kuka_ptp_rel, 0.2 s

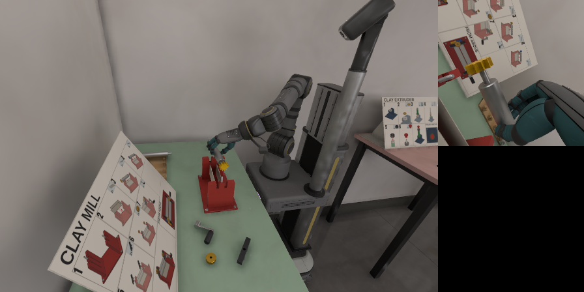R joints -34 -16 13 121 -58 60 63, 392 154 175, 29 -38 -88, 96 7 29, 19, tips 13 24 105, 17 55 105, 3 55 105. Torso joints 385. Base. Camera 522 751 536, -20 -85 -48, -98 20 5

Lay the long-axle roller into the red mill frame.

PTP_REL {A1 -0.21, A2 2.05, A3 2.24, A4 2.14, A5 -1.67, A6 1.47, A7 6.88}
GRIP(4.0)
